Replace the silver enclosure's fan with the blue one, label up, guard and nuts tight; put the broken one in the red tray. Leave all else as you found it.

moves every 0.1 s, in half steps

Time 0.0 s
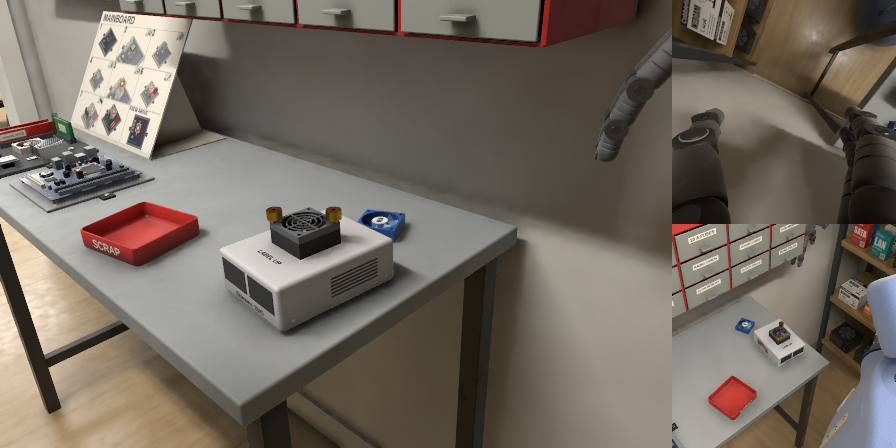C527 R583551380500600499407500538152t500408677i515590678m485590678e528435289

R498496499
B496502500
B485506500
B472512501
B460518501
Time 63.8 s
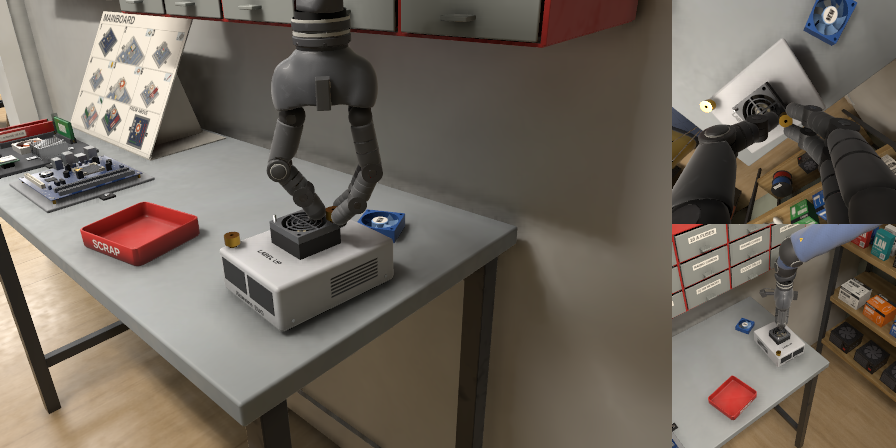C527 R490572401500600500600500501007t500482676i515512679m485511678e456412320

Rt500508498i500501500m500501500
hold
Rt500502501
Rt500499500i500499500e514516499
Rt500497499i500501500m500501500e520522491
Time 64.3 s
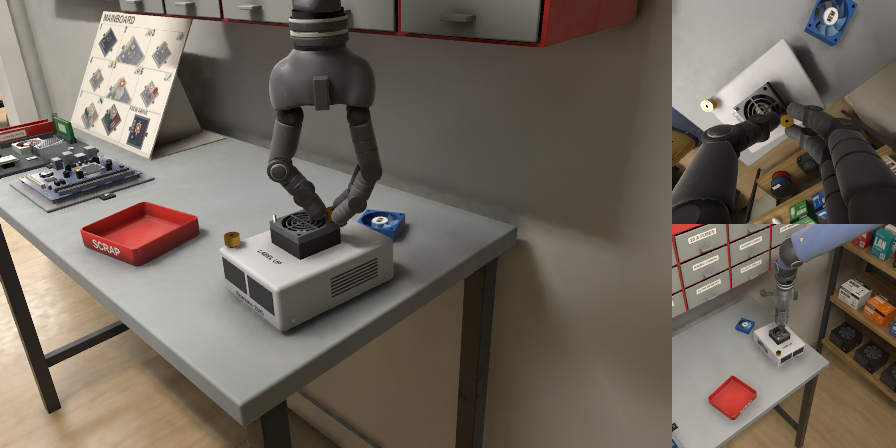C527 R490571401500600500600500501007t500483676i515513679m485512679e456412320

R499496502t500496499i500502500m500502500e523524488
R499496502500510500500t500495500i500504500m500504500e529532480
R497494503500538500500t500494500i500507500m500508500e545550465
R499494502500566500500t500495501i500511500m500512500
R499496502500586500500t500499500i500507499m500511499e536544475
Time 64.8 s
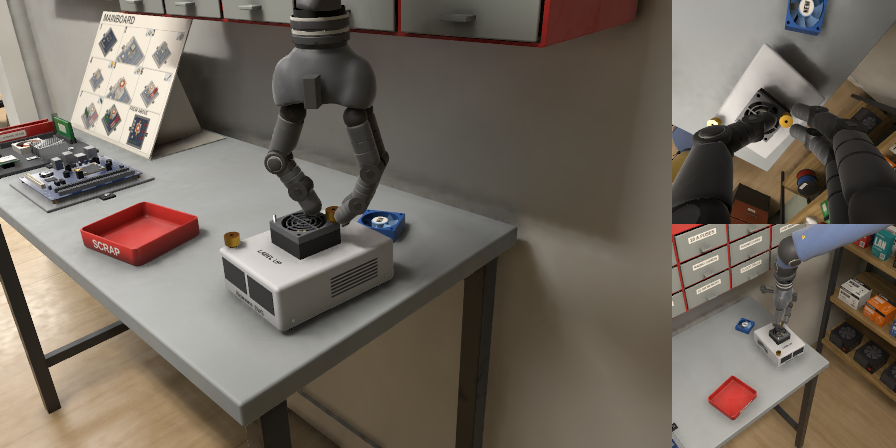C527 R490571401500600500595500468023t500476676i515521679m485521678e464420312

R497496500500598500500t500500501i500503499m500505500
R498498499500602500500m500499500
R500496500502602501500i500499500
R499496502500602503500
R500496500499602502500
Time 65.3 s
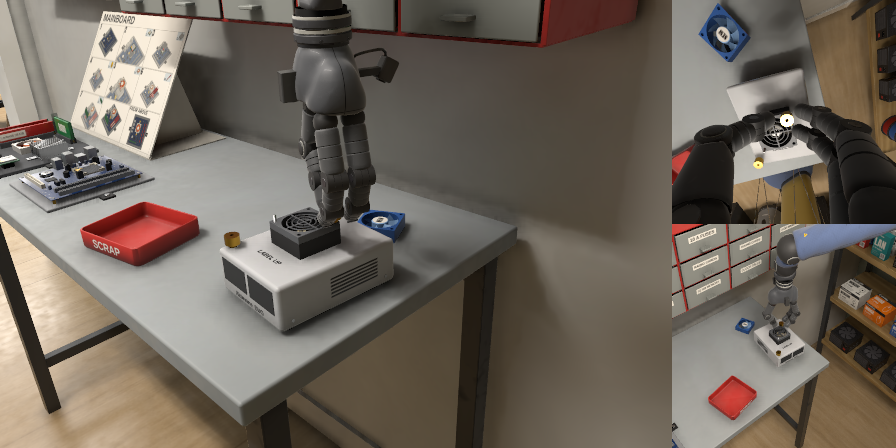C527 R490571402500600500528500404023t500477677i515522678m485522678e471430306

R500498500500596500500
R500498500500590500500e513522497
R500498497500588500500
R498496499500592500500
R500496497500598500500
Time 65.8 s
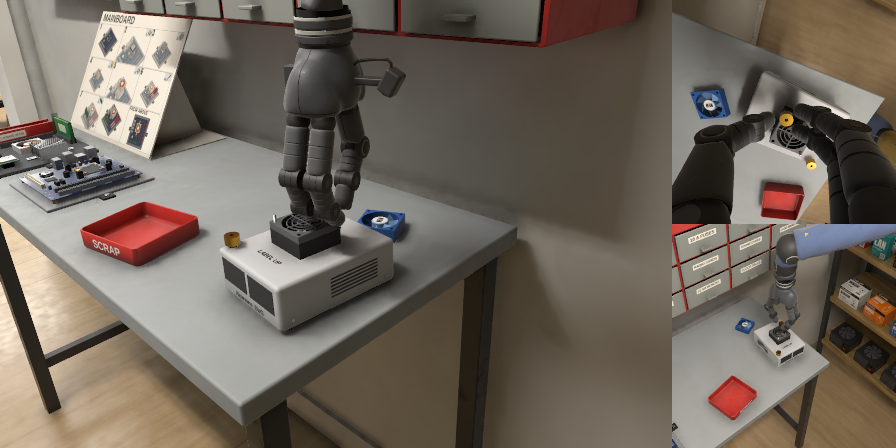C527 R491571402500600500444500417023t500477677i515522678m485522678e474436303

R500496497499600502500
R500496497499598502500
R500496497500596500500
R498498496500596500500
R495498496500596500500
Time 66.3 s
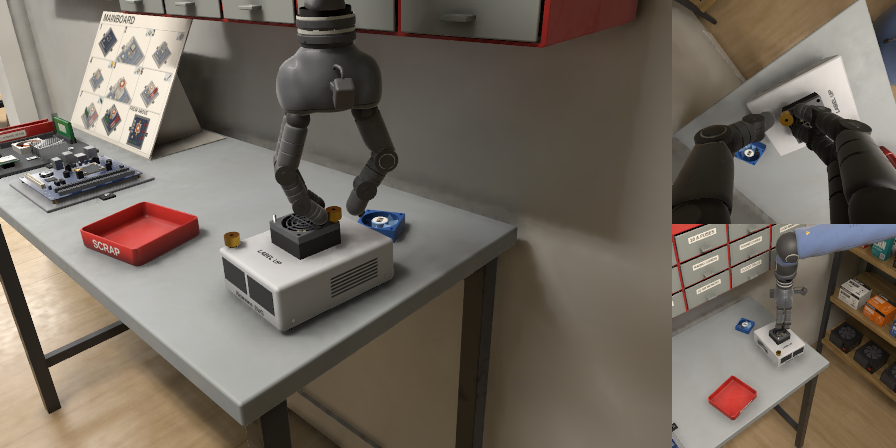C527 R492571401500600500400500494023t500477677i515522678m485522678e478442300

R495498496500596500500e516534490
R497498497502598501500
R497498497502598501500
R495498496499596502500
R495496496499596502500
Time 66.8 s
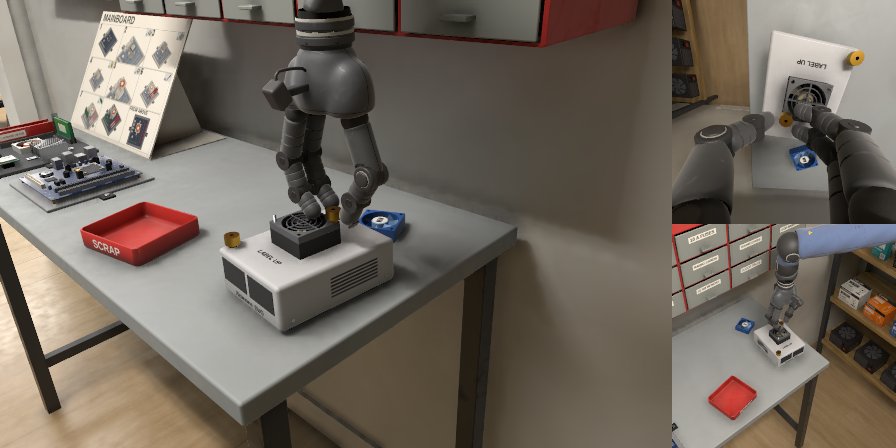C527 R491571400500600500434500576023t500477677i515522678m485522678e481449297

R496496499500596500500
R496498499500596500500e512528495
R494498498500598500500
R495498496500596500500
R494496501502586501500e497494503
